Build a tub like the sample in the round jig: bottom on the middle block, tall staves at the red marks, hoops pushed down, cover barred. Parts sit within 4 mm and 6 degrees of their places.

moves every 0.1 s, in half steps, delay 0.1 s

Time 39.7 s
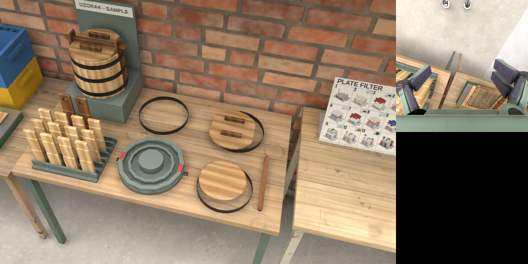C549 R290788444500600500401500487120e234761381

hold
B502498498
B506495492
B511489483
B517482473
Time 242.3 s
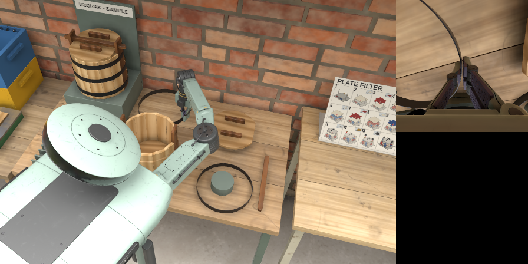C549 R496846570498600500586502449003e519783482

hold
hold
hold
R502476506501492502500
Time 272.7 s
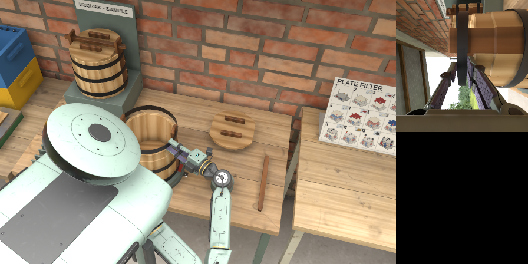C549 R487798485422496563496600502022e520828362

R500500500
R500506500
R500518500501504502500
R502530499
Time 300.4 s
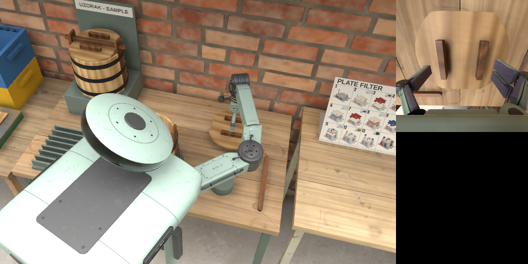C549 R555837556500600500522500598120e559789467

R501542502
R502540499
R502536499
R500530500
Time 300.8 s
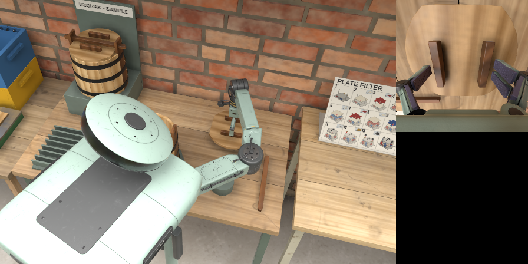C549 R555845556500600500523500597120e559792466

R498518501
hold
R500500500
R500500500500500500460
R500500500500500500460
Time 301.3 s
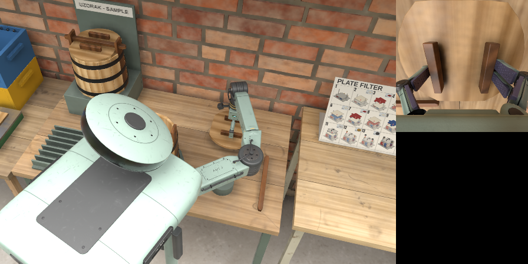C549 R555848556500600500523500597120e559794466

R500500500500500500460
R500500500500500500460
R500500500500500500460
R500500500500500500490
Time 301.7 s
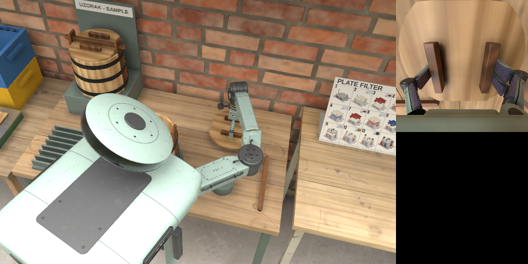C549 R555848556500600500523500597112e559794466

R500498500500500500490
R500484500500500500490
R500468500
R500450500
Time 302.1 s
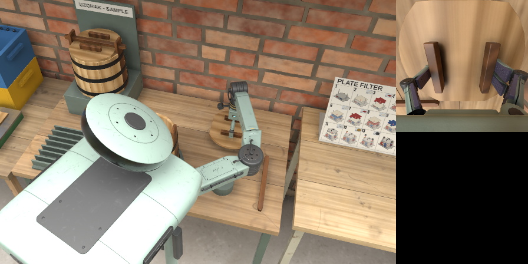C549 R555848556500600500523500597111e559794466

R500440500
R500444500
R500458500
R500476500
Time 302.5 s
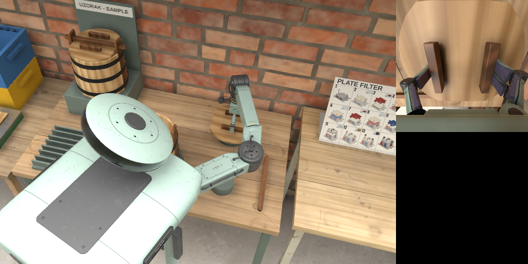C549 R555838556500600500523500597111e559789466

hold
R500494500
R500496500
hold
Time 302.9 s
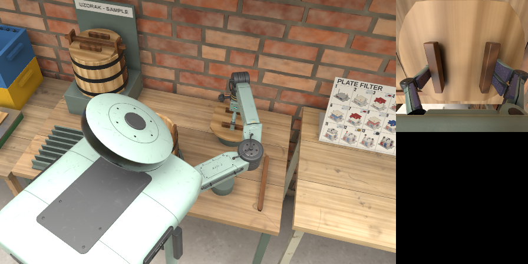C549 R555835556500600500523500597111e559787466

hold
R485476492
R470452484
R451422474e500446482
R437408467e497434479
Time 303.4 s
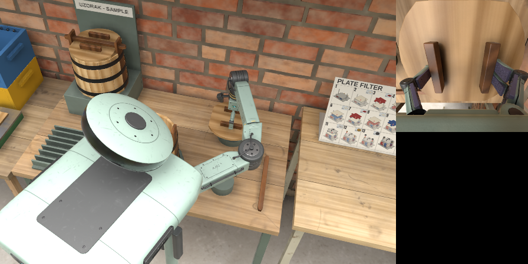C549 R552831555500600500523500597111e559785465

R429396463e493430482
R429396463500500503500e491442487
R431396462e488446489
R428394462e484444493
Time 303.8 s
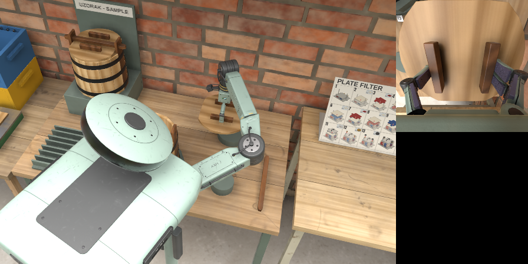C549 R539812548500600501523499597111e558772462

R428396462497500503500
R425400462
R417410455
R407428450
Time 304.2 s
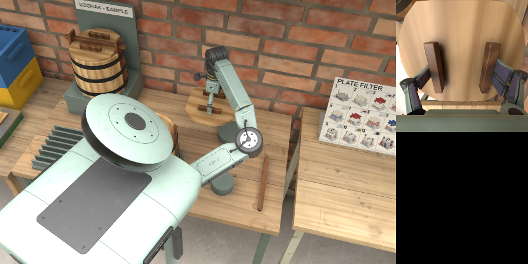C549 R524791540499600500523500597111e554761460

R398452445
R387472442500500503500
R388488440e489488509
R385494440
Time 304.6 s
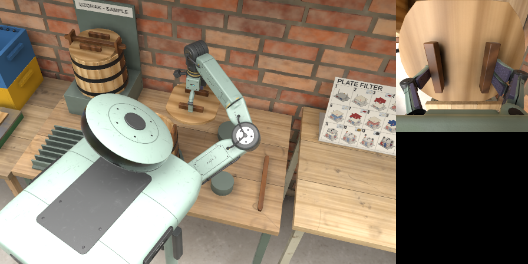C549 R504780529499600500523500597111e551753459

R385498440
R383498440
R384498439e469478532
R390496442e470502557
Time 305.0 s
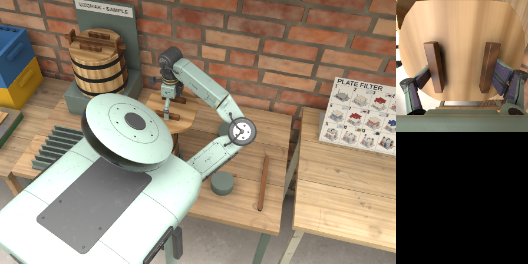C549 R481780517499600500523500597111e547749462

R410498453e472506556
R434498467e473496536
R466498482
R485496492
